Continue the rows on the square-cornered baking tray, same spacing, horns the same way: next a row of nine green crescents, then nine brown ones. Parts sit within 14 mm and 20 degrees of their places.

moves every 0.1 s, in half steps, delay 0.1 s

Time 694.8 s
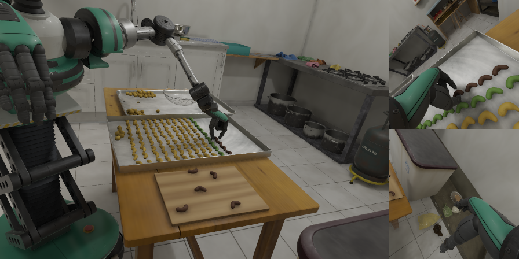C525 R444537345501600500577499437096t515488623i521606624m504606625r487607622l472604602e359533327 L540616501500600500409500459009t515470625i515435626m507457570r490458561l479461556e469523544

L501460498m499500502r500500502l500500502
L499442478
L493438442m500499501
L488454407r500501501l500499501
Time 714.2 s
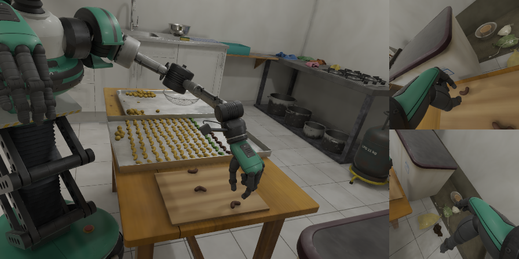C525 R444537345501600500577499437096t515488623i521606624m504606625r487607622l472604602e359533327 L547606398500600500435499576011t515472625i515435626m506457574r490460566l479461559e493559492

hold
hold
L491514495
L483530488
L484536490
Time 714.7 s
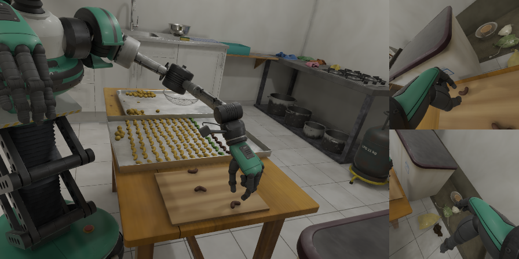C525 R444537345501600500577499437096t515488623i521606624m504606625r487607622l472604602e359533327 L546608397500600500435500576011t515472625i515435626m506457574r490460566l479461559e493559492

L493530495t500496500i500504500
L500522500t500494500i500506500
L500516500t500494500
L499510502t500494500i501506500
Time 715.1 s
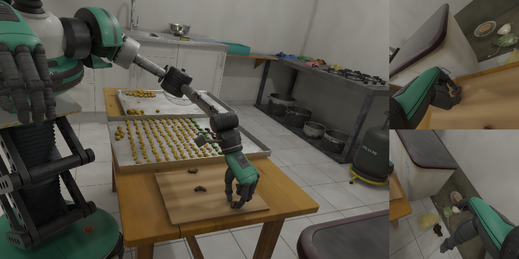C525 R444537345501600500577499437096t515488623i521606624m504606625r487607622l472604602e359533327 L545614396500600500435500576005t515468625i515438626m506457574r490460566l479461559e492562491

Lt500494500i501507500
L499510504t500494500i501507500
Lt500498499i501505498
Lt500493497i501509496m500500498r500500498l500500499
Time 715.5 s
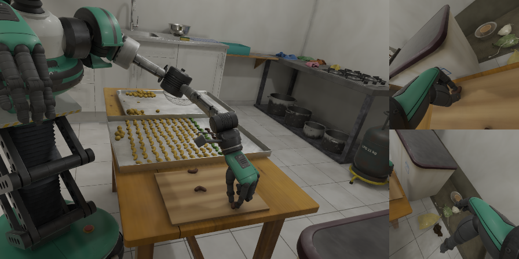C525 R444537345501600500577499437096t515488623i521606624m504606625r487607622l472604602e359533327 L545614396500600499435501576000t515464625i515441627m506457574r490460566l479461559e492562491

Lm500500497r500500497l501500497
L499508504i502511497m500500497
L499504504m500500497r500500497
L499494504m500500497r500500497l500500498
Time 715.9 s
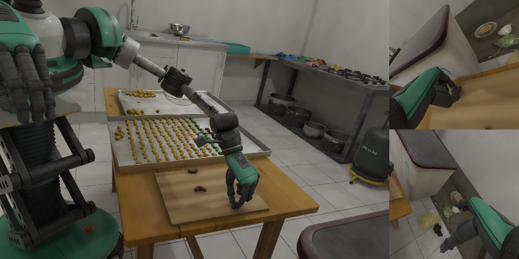C525 R444537345501600500577499437096t515488623i521606624m504606625r487607622l472604602e359533327 L545614396500600499435501576000t515462624i516441626m506456571r490460563l479461557e492562491

L499482504m500500497
L499472502
L500472500t502493499i501508498m500500497r500499498l500499499
L498482499
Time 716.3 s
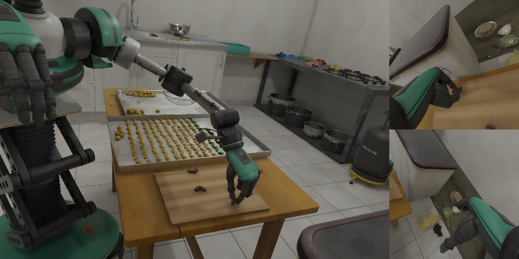C525 R444537345501600500577499437096t515488623i521606624m504606625r487607622l472604602e359533327 L545610397500600500435500576000t515463624i516443626m506456568r490460561l479461555e492561491

hold
hold
hold
L499482515500504500500
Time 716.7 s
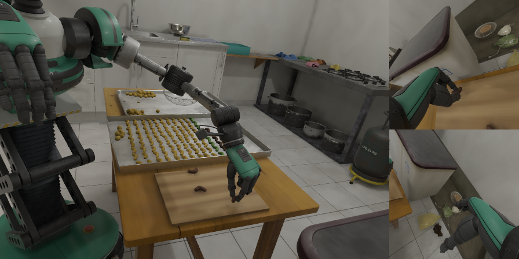C525 R444537345501600500577499437096t515488623i521606624m504606625r487607622l472604602e359533327 L545609396500600500435500576000t516463625i516443626m506456566r491459559l479460554e493560491

L497468533500512500500e506480538
L494470564500524500500e502472566
L490484588500534500500
L489492602499538502500
